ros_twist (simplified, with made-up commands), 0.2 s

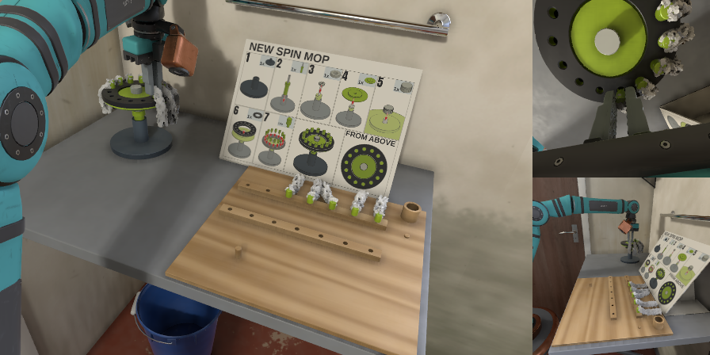R 843 177 172, 1 2 -100, 95 -32 0, 13. Camera 53 -305 545, 80 20 -56, 28 -96 7

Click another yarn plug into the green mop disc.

twist: {linear: {x: -0.003, y: 0.001, z: -0.037}, angular: {x: 0.04, y: -0.02, z: 0.00}}
gripper: {position: 0.000}
